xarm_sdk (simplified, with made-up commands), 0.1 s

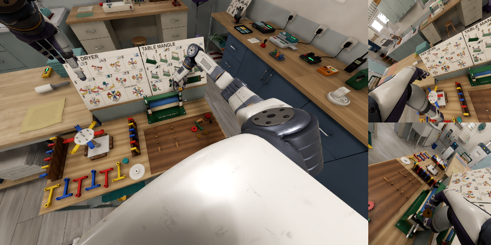R 587 -400 243, 0 -1 -100, 22 98 -1, 17, tips 15 29 124, 24 61 125, 6 61 125, -10 43 56, -22 42 51. L 562 -6 569, 0 0 -100, -100 0 0, 96, tips 15 12 123, 21 -106 124, 4 -106 125, -13 -107 122, -28 -104 102. Base. Head -39 57. Camera 104 -44 782, 42 -34 -84, -63 -78 0
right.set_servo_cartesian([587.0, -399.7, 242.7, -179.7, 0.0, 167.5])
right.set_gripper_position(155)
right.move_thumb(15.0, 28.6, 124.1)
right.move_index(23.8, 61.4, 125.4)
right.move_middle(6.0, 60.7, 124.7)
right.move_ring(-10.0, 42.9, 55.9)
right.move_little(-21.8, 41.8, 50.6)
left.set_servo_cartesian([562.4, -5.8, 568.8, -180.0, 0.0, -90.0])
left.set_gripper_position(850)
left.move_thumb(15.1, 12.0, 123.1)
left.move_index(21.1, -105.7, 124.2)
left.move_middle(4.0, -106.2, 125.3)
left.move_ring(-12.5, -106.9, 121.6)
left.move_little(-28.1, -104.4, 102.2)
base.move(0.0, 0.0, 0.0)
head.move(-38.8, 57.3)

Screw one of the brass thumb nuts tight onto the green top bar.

right.set_servo_cartesian([587.6, -399.0, 242.3, -179.7, 0.0, 167.5])
right.set_gripper_position(25)
right.move_thumb(16.0, 41.6, 120.9)
right.move_index(22.6, 54.5, 123.2)
right.move_middle(5.5, 55.1, 122.6)
right.move_ring(-10.1, 43.2, 55.9)
right.move_little(-21.1, 41.0, 51.3)
left.set_servo_cartesian([563.1, -5.5, 568.3, -180.0, 0.0, -90.0])
base.move(0.0, -0.1, 0.0)
head.move(-38.8, 57.2)
